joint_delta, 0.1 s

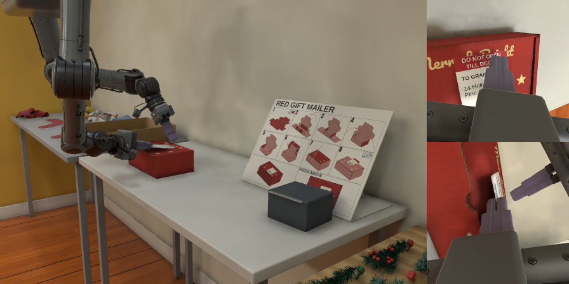R joints -10 15 -73 72 59 11 -61, 304 -23 98, 94 26 -20, 20 1 98, 0. L joints 8 13 -39 89 -39 -50 70, 406 -25 115, 24 -42 -87, -23 -90 37, 0. Torso joints 702. Base. Camera -269 -1239 392, 57 80 -21, 82 -58 0

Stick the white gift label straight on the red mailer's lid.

R500500500499500500500501 L500500500500500500500500 B500500500
